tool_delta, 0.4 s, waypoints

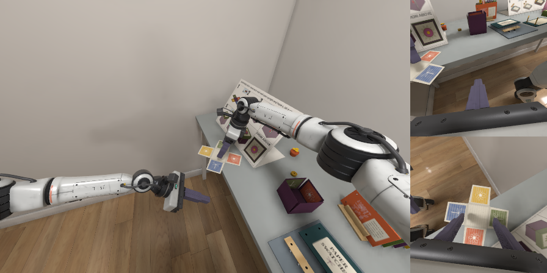R 87 486 470, -26 96 10, 35 0 94, 85. L 4 552 249, 78 62 4, 5 0 -100, 0. Base. Camera 1313, 0 65 76, 100 0 0

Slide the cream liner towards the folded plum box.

R494501517500500501500 L500500500500500500500 B500500500
